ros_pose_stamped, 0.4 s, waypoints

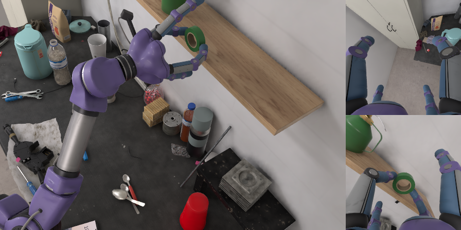R 654 -661 717, 96 -28 0, -28 -96 0, 55, tips 0 -37 178, 116 0 177, 0 38 177, -115 0 177. L 318 555 712, 59 33 -73, 58 -81 10, 195, tips 0 110 179, 110 0 179, 0 -110 179, -110 0 179. Camera 68 -1024 1268, 52 35 -78, 63 -77 7
right_pose: {position: {x: 0.6544, y: -0.6608, z: 0.7165}, orientation: {x: 0.700, y: -0.100, z: 0.700, w: 0.099}}
right_gripper: {position: 0.0554}
right_thumb: {thumb_x: 0.0000, thumb_y: -0.0375, thumb_z: 0.1778}
right_index: {index_x: 0.1156, index_y: 0.0000, index_z: 0.1772}
right_middle: {middle_x: 0.0001, middle_y: 0.0375, middle_z: 0.1774}
right_ring: {ring_x: -0.1154, ring_y: 0.0000, ring_z: 0.1766}
left_pose: {position: {x: 0.3180, y: 0.5549, z: 0.7118}, orientation: {x: -0.880, y: -0.301, z: -0.361, w: 0.067}}
left_gripper: {position: 0.1954}
left_thumb: {thumb_x: 0.0000, thumb_y: 0.1098, thumb_z: 0.1788}
left_index: {index_x: 0.1099, index_y: 0.0000, index_z: 0.1788}
left_middle: {middle_x: 0.0000, middle_y: -0.1099, middle_z: 0.1788}
left_ring: {ring_x: -0.1099, ring_y: 0.0000, ring_z: 0.1788}

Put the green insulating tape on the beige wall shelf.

right_pose: {position: {x: 0.7024, y: -0.6727, z: 0.7123}, orientation: {x: 0.700, y: -0.101, z: 0.700, w: 0.100}}
right_gripper: {position: 0.0408}
right_thumb: {thumb_x: 0.0000, thumb_y: -0.0198, thumb_z: 0.1699}
right_middle: {middle_x: -0.0001, middle_y: 0.0113, middle_z: 0.1650}
right_ring: {ring_x: -0.1155, ring_y: 0.0000, ring_z: 0.1766}
left_pose: {position: {x: 0.3190, y: 0.5546, z: 0.7114}, orientation: {x: -0.881, y: -0.301, z: -0.360, w: 0.066}}
